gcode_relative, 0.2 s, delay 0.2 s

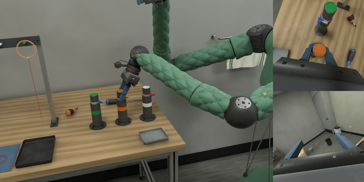R 774 -134 567, 56 83 -7, 80 -56 -19, 110. L 917 -226 142, 49 -4 -87, -8 -100 0, 40. Camera 1218 856 609, -31 -88 -37, -93 35 -6

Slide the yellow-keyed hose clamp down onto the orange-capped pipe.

T1 G91 G1 X0.0 Y0.1 Z0.0
T2 G91 G1 X0.0 Y-0.1 Z-0.4 A0.0 B0.0 C0.0 S55.0
